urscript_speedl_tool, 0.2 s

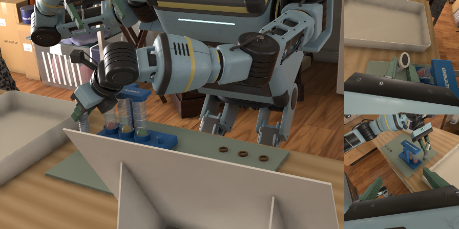R -212 399 1467, 41 60 -68, -87 2 -50, 110. L -245 546 1203, -55 71 44, 63 0 78, 24. Camera 657, -3 42 91, 100 6 0

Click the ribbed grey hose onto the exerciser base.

speedl(in_tool([0.000, 0.000, 0.000, 0.00, 0.00, 0.00]), a=5) # right
rq_move(0) # right
speedl(in_tool([0.041, 0.000, -0.042, 0.00, 0.00, 0.00]), a=5) # left
rq_move(255) # left
